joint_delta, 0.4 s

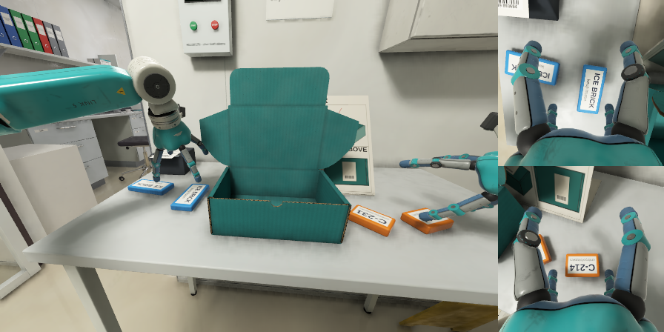R joints 11 51 -9 116 -134 54 -34, 519 -335 888, 76 29 -58, -13 -80 -58, 126, tips 0 -73 123, 72 0 123, 0 72 123, -72 0 123. L joints 58 41 -46 90 -132 88 9, 592 230 890, 41 4 -91, 71 -64 29, 126, tips 0 73 123, 73 0 123, 0 -73 123, -73 0 123. Torso joints 418. Base. Head 6 21. Camera 170 9 1050, 93 9 -35, 10 -100 0

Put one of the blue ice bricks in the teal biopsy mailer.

R500500500500500500500500r500500500 L495487492472491477495500 B500500500
